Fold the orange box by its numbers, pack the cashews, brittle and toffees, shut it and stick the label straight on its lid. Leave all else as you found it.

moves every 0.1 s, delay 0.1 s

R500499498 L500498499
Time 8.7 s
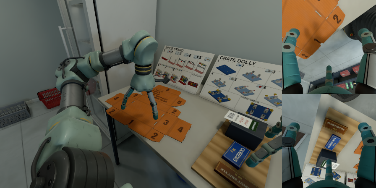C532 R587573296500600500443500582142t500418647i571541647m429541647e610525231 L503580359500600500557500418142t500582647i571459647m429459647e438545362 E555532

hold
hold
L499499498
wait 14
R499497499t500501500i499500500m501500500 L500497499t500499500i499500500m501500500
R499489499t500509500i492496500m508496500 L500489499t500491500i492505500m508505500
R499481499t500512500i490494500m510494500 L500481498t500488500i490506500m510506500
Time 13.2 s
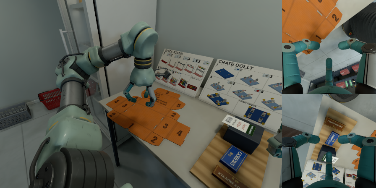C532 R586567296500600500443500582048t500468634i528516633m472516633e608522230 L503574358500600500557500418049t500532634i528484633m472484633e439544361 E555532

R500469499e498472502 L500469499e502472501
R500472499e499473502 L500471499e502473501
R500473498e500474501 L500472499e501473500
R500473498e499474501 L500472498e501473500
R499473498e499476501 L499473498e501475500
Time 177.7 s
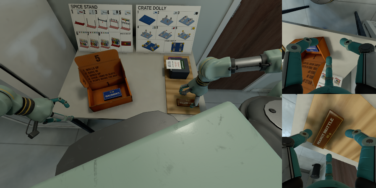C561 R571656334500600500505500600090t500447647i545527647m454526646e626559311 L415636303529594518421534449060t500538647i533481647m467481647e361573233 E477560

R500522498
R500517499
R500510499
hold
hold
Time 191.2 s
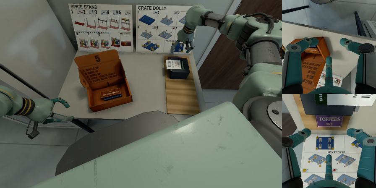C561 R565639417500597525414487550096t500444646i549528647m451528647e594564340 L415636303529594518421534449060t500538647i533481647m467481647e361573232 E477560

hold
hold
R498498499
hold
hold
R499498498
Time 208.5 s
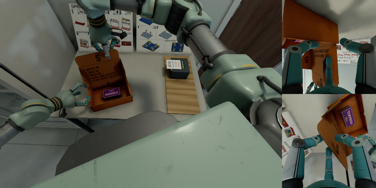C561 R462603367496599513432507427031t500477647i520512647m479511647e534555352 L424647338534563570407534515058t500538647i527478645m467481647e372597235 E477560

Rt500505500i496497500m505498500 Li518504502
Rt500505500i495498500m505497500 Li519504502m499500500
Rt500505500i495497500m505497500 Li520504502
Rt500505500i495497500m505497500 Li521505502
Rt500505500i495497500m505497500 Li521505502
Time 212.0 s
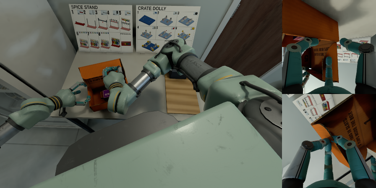C560 R465620355471533590422547458002t500493645i513506649m494500645e535587346 L424646339535562571408535515060t500538647i532482646m467481646e371597237 E477560

R503491495486500495500t500474502i520513497m473519502e502483507
R502486497486500496500t500469504i523515499m471520504
R501482499487500496500i516510500m477517501
R501481500487500496500t500491500i506503500m487511499 Lm499500500
R501480500488500496500m498502500
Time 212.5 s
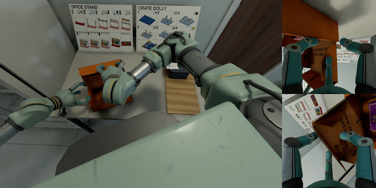C560 R466616353474551582425543449065t500460647i534520646m464521646e536580347 L424646339535562571408535515060t500538647i533481646m467481646e372597236 E477560

R502479497487501497500i499499501m504497501
R503479493487502498500t500501500 Li532501499
R505479486487504500500t500502500m504497500
R507479480485507503500
R505479486481516507500m501499500
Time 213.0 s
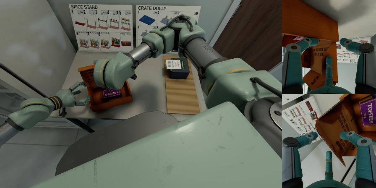C560 R467608350478567571425535444062t500460646i534519647m466520646e536569350 L424646339535562571408535515061t500538647i533481646m467481646e372597236 E477560

R503479498476526510500t500501500 Li532501500
R501480508473533512500
R501481512472536514500
R501483513473536514500e514487503
R502486514474537514500e513492502
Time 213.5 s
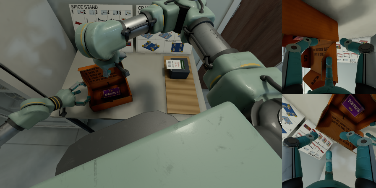C560 R469601349490586550404505473061t500461646i533519647m467519647e536554352 L424646339535561571408535515061t500538647i533480647m467481646e372597236 E477560

R502490514476537514500e514497502
R502493514477538513500e514498502 Li533502499
R502496514479538512500e512500502
R503498515479539510500
R503500515479540507500
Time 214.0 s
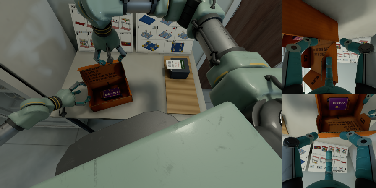C561 R469598354492597522406485530061t500461646i533519647m467519647e542551353 L424646339535562571408535515061t500538647i533480647m467481646e372597235 E477560

R503501516479541504500 Lm500499501
R502503516479541502500
R502505516479541500500
R502506516478542498500e492500500
R502508516478542496500e490502499 Li533503499e503504501
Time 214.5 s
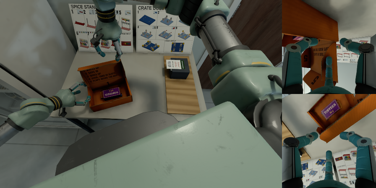C561 R470599361493600495442500582061t500461646i533519647m467519647e544548353 L424646339535561571408535515061t500538647i533480647m466481647e372597235 E477560

R503510517478542494500e487503499 Lm501499500e502504501
R503513516480540493500 Li532502499
R503508511486528495500
R501503506 Lm500500499
hold
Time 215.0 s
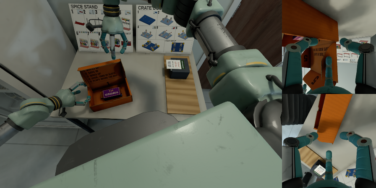C561 R471603366491595471494529596061t500461646i533519647m467519647e540549352 L424646339535562571408535515061t500538647i534480647m467480647e372597235 E477560

R501500499500501500500 Li532503499
hold
hold
R479499495503493498500
R457499490505486496500
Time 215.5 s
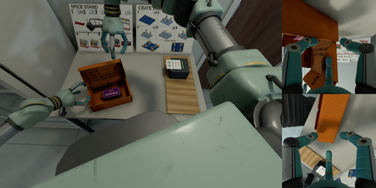C561 R471603366490595470496529596061t500461646i533519647m467519647e540549352 L424646339535562571408535515061t500538647i534481647m467481646e372597235 E477560

R441499485507481494500
R440500484507481494500 Lm499500501
R451501486506485495500
R465503490505489496500
R480511494
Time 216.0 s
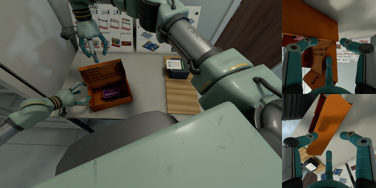C560 R449604362504597478475523594061t500461646i533519647m467519647e513547345 L424646339535561571408535515061t500538647i533480647m466481647e372597236 E477560

R491520496
R497528496
R500530496501500501500
R502527494502500501500
R504523491504500502500 Lm500499499
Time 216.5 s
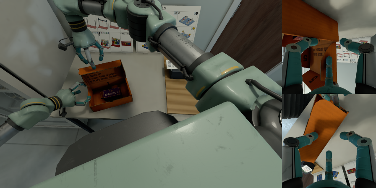C561 R445614360506598480471521594061t500461646i533519647m467519647e504552341 L424646339535561571408535515061t500538647i533481646m467482647e372597235 E477560

R505519488506500502500
R506516485509500503500 Lm500499500
R507514482512500504500
R508512479515500505500t500501501
R509513477516500505500
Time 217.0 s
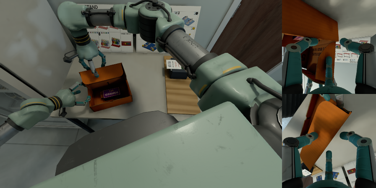C560 R446621355503600492471509595061t500461646i533519647m467519647e512556345 L424646339535561571408535515060t500538647i533481646m468481646e372597236 E477560

R509513477517500505500
R508515478517500505500 Lm498498501
R508516479517500506500
R507517480518500506500
R507517481518500506500 Lm495496501
